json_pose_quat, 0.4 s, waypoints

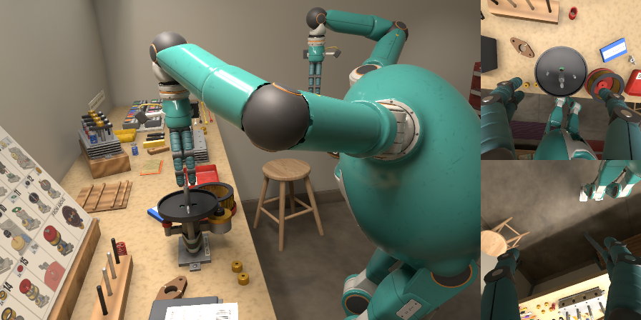R 248 -401 1081, 0 0 -100, 0 100 0, 126, tips 0 -75 146, 12 74 147, -12 74 147. L 460 327 1068, 1 -1 -100, 45 -89 2, 118, tips 0 69 145, 12 -67 147, -12 -66 147. Base. Camera 125 1020 1374, 27 -89 -37, -96 -26 -6
{"right": {"position": [0.248, -0.401, 1.081], "rotation": [0.000, 0.000, -1.000, 0.001], "gripper": 0.126, "thumb": [0.000, -0.075, 0.146], "index": [0.012, 0.074, 0.147], "middle": [-0.012, 0.074, 0.147]}, "left": {"position": [0.460, 0.327, 1.068], "rotation": [0.007, 0.972, 0.234, 0.006], "gripper": 0.118, "thumb": [0.000, 0.069, 0.145], "index": [0.012, -0.067, 0.147], "middle": [-0.012, -0.066, 0.147]}, "base": [0.000, 0.000, 0.000]}

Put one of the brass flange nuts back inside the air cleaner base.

{"right": {"position": [0.247, -0.401, 1.082]}, "left": {"position": [0.428, 0.340, 1.079], "rotation": [0.005, 0.879, 0.477, 0.004], "gripper": 0.092, "thumb": [0.000, 0.060, 0.146], "index": [0.012, -0.048, 0.147], "middle": [-0.012, -0.048, 0.147]}}
